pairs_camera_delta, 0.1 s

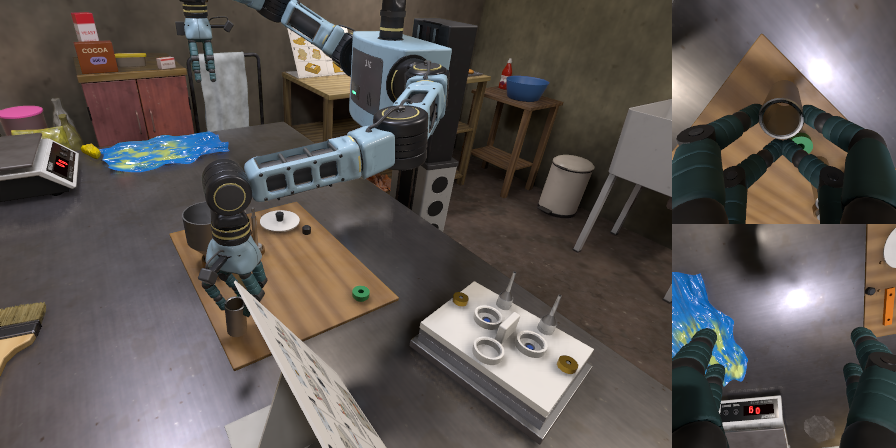R -362 -416 1104, -4 85 53, 34 51 -79, 112, tips 19 -66 131, 19 66 131, -19 66 131, -19 -66 131. L -171 133 713, -4 85 52, -96 -18 21, 27, tips 18 20 130, 19 -24 131, -19 -6 131, -19 3 131. Base. Camera 578, 4 -85 -53

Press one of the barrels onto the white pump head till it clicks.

R: position x=+0 y=+0 z=+0 | L: position x=+0 y=+0 z=+0 grip=-15 thumb thumb_x=+0 thumb_y=-29 thumb_z=-15 index index_x=-1 index_y=+47 index_z=-31 middle middle_x=+0 middle_y=+41 middle_z=-38 ring ring_x=+0 ring_y=-41 ring_z=-39
